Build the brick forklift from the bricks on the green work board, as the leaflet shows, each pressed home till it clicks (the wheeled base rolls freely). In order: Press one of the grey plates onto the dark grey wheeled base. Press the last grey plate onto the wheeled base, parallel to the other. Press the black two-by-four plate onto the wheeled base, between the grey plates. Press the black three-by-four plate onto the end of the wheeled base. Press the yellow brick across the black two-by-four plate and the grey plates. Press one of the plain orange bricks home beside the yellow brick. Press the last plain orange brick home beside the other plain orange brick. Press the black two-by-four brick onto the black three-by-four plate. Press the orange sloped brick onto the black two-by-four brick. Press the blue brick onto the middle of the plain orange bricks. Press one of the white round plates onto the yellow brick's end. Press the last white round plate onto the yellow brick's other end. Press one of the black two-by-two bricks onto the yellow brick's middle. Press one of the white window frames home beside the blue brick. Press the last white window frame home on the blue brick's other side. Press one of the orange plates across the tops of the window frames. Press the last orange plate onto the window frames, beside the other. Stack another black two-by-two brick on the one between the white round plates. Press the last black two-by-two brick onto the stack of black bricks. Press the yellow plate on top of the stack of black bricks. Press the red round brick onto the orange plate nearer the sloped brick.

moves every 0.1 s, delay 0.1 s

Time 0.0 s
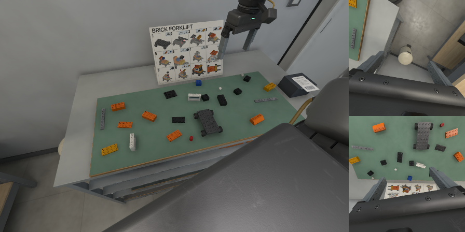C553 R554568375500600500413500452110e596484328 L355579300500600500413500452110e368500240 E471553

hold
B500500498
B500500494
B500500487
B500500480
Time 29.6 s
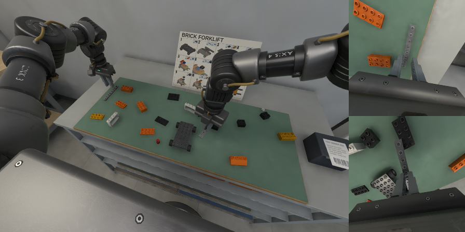C551 R532625336500600500584500445008e578526308 L410629410500600500406500534024e412543350 E519552

R466500506501480501500
R472504505500482501500
R480508504500486500500e476503502
R489507502500492500500e484502501
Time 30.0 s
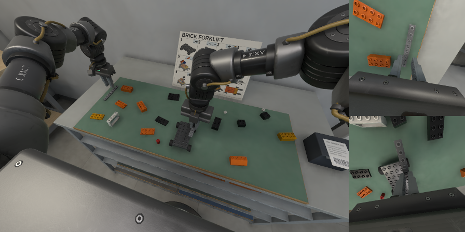C551 R520626338500600500595500468008e567527310 L410629410500600500406500534024e412543350 E519552

hold
R500500500
hold
hold
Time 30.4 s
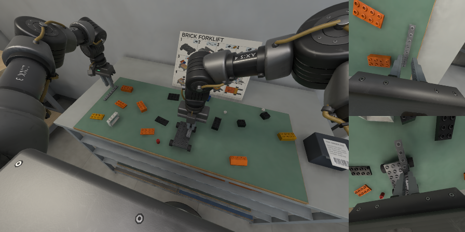C551 R519627338500600500595500469008e566527310 L410629410500600500406500534024e412543350 E519552

hold
R500502501500499500500 L501508500500499500500
R501504501 L501516500
R501504501 L501522500
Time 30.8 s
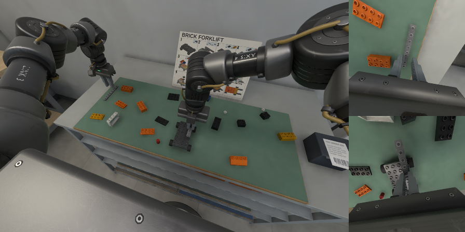C551 R520627339500600500595500470008e566527310 L411632410500600500406500533024e413545350 E519552

R500503501 L501521501
R500503500 L501513501
R500503499
R500502499
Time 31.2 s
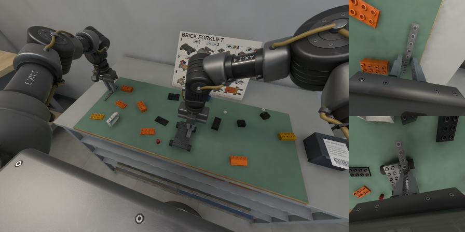C551 R520628339500600500595500470008e566528310 L411637410500600500405500533024e414549350 E519552

L501500499
hold
L500501500500499500500
hold
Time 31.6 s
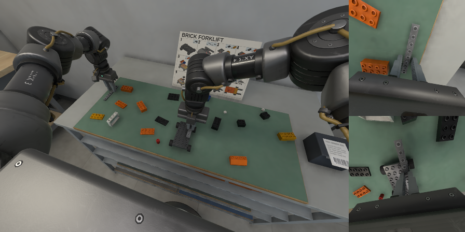C551 R520628339500600500595500470008e566528310 L411637410500600500405500532024e414549350 E519552

L500500500
hold
R501500500
R501498500
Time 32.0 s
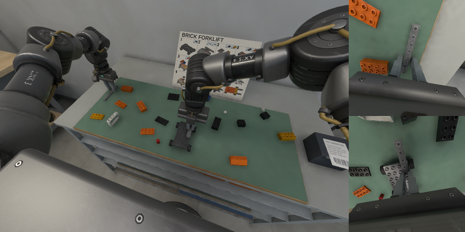C551 R520628339500600500595500470008e566528310 L411637410500600500405500532024e414549350 E519552

R501497500
R500497499
R500500499
R500504499
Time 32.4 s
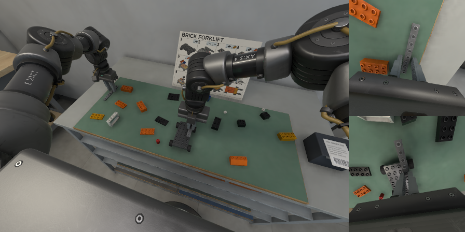C551 R520628339500600500595500470008e566527310 L411637410500600500405500532024e414549350 E519552

hold
R500503500
hold
hold
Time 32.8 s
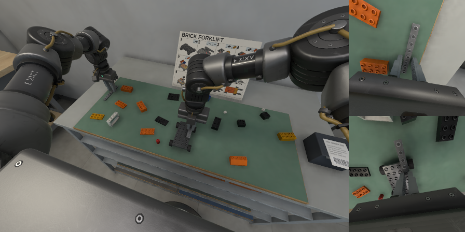C551 R520629339500600500595500470008e566528310 L411637410500600500405500532024e414549350 E519552

hold
hold
R500503500
R500506500
